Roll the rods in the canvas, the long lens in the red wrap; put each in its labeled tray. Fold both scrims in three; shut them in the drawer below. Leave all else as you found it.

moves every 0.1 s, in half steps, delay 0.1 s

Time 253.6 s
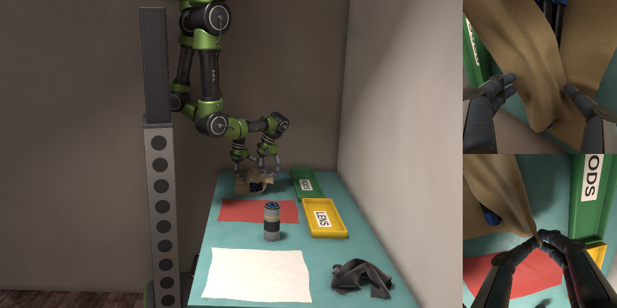C517 R546648668522597500597478494000t500493646i512505647m488504648e482579617 L526663708550587497413550505076t500547646i512454647m488454647e436576733

R496502500 L513498499
R494502500 L514498497
L514500497
R494500498 L514500497
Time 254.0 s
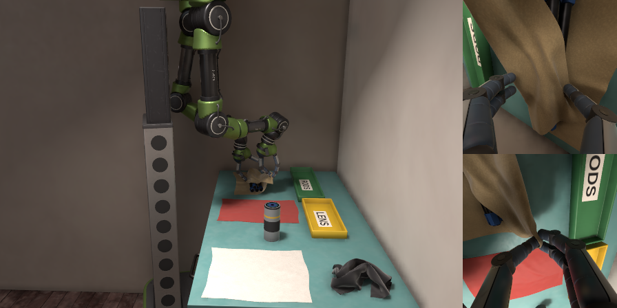C517 R546648668522597500597478494000t500493646i512505647m488504648e481579617 L528662708550587497413550505076t500547646i512454647m488454647e439576732

R496500498 L513500499
L512498498
R497500501 L509498499
hold
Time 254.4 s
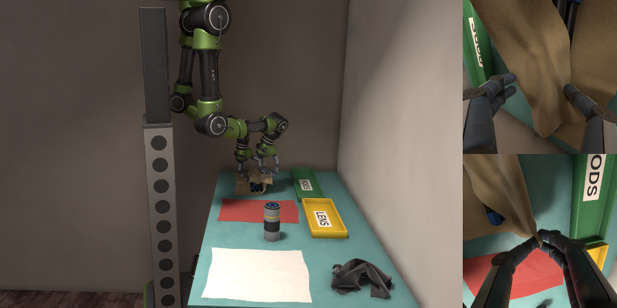C517 R545648668522597500597478494000t500493646i512505647m488504648e481579617 L531663708550587497413550505076t500548646i512454647m488454647e440577731

hold
R498500499
Lt500499499
hold
hold
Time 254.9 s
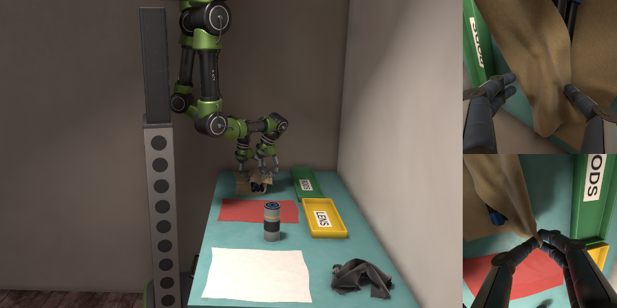C517 R545649668522597500597478494000t500493646i512505647m488504648e481579617 L531662708550587497413550505076t500548645i512454647m488454647e441577731

Lt500499500
hold
hold
hold
hold
Lt500499501
hold
hold
hold
Lt500499500
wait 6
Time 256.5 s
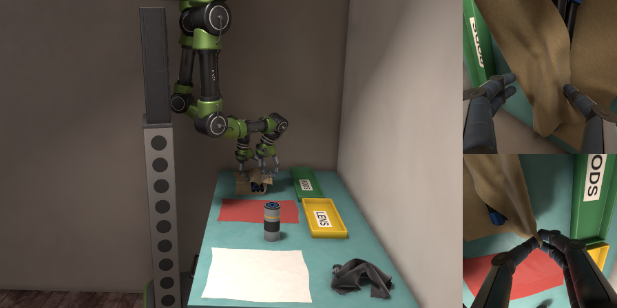C517 R545649668522597500597478494000t500493646i512505647m488504648e481579617 L531662708550587497413550505075t500547646i512454647m488454647e441577731

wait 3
Lt500500499
hold
Lt500495500i500505500m500505500
L494496500t500487500i500512500m500512500
L487492501499502502500i500512500m500512500
